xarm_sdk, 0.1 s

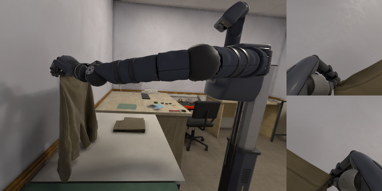R 879 -41 488, 75 36 -55, 52 19 83, 0, tips 13 44 125, 21 52 126, 3 50 125, -12 47 122, -27 49 110. L 823 275 490, 74 -43 -52, -55 6 -83, 0, tips 11 -51 120, 21 -55 126, 4 -57 127, -13 -47 122, -28 -49 109. Base. Camera 430 800 532, 10 -98 -20, -99 -11 6
right.set_servo_cartesian([879.2, -40.9, 488.5, 123.7, -2.8, 114.1])
right.set_gripper_position(0)
right.move_thumb(13.4, 43.8, 124.5)
right.move_index(21.0, 52.5, 126.3)
right.move_middle(3.1, 50.0, 125.2)
right.move_ring(-12.1, 47.0, 121.9)
right.move_little(-27.2, 48.7, 109.6)
left.set_servo_cartesian([822.9, 275.3, 489.7, -121.9, -11.0, -113.6])
left.set_gripper_position(0)
left.move_thumb(11.4, -50.8, 120.2)
left.move_index(21.3, -55.2, 126.3)
left.move_middle(3.9, -57.3, 127.3)
left.move_ring(-12.6, -47.2, 121.7)
left.move_little(-28.0, -48.8, 109.4)
base.move(0.0, 0.0, 0.0)

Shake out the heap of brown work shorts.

right.set_servo_cartesian([872.5, -42.6, 466.0, 124.4, -2.9, 115.5])
right.move_thumb(19.8, 80.5, 103.8)
right.move_index(18.9, 28.3, 115.2)
right.move_middle(4.6, 39.8, 119.5)
right.move_ring(-12.1, 47.1, 121.9)
right.move_little(-27.0, 49.6, 109.6)
left.set_servo_cartesian([815.9, 274.6, 467.3, -122.6, -11.0, -114.1])
left.move_thumb(19.7, -73.3, 107.2)
left.move_index(19.6, -32.9, 116.1)
left.move_middle(4.7, -43.2, 119.7)
left.move_little(-28.0, -49.3, 109.4)
